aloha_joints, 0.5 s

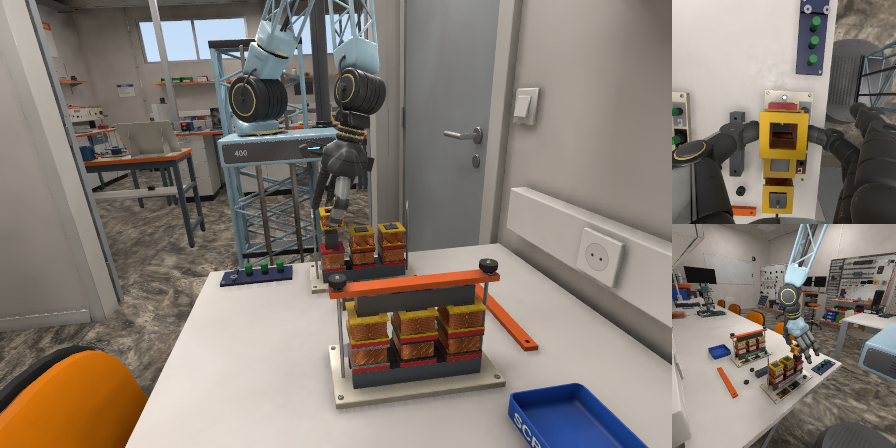R joints -55 31 -25 132 -2 28 -148, 456 178 168, 0 -27 -96, -100 -3 1, 50, tips 0 -39 165, 30 94 176, 0 35 165, -30 95 176. Torso joints 535. Camera 1231 133 430, -94 7 -34, 9 99 -6
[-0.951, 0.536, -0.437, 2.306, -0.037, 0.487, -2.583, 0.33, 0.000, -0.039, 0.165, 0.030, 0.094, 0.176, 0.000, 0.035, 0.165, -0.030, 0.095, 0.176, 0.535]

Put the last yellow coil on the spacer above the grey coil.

[-0.962, 0.554, -0.451, 2.320, -0.043, 0.444, -2.556, 0.23, 0.000, -0.029, 0.161, 0.030, 0.094, 0.176, 0.000, 0.020, 0.159, -0.030, 0.095, 0.176, 0.535]
